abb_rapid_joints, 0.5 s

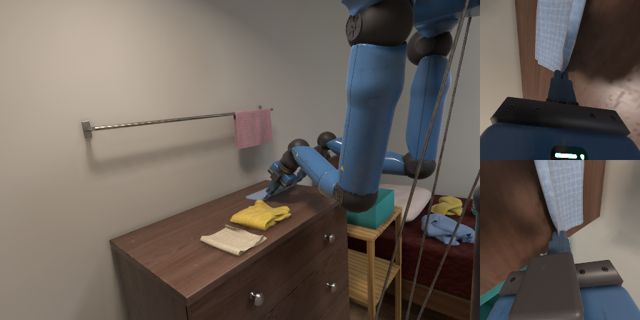R joints -2 -2 113 -2 -71 -88, 555 -202 235, 64 0 -77, 77 0 64, 2. L joints -33 7 102 -21 -75 122, 555 1 236, 64 0 -77, -77 0 -64, 2. Torso joints 788. Base. Camera -109 801 558, 71 -69 -18, -71 -70 -10
T_ROB_R: MoveAbsJ [-2.5,-2.5,113.4,-1.9,-70.9,-87.7], vmax, fine, tool0;
T_ROB_R: g_MoveTo 2.1;
T_ROB_L: MoveAbsJ [-32.8,7.2,102.2,-21.0,-75.1,121.6], vmax, fine, tool0;
T_ROB_L: g_MoveTo 2.1;
Set_torso [787.8];
Set_base [0.0,0.0,0.0];

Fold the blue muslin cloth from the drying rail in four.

T_ROB_R: MoveAbsJ [-2.6,-6.7,114.6,-2.0,-68.0,-87.4], vmax, fine, tool0;
T_ROB_R: g_MoveTo 0.0;
T_ROB_L: MoveAbsJ [-34.6,3.8,103.3,-22.2,-73.7,124.2], vmax, fine, tool0;
T_ROB_L: g_MoveTo 0.0;
Set_base [0.0,-0.1,0.0];
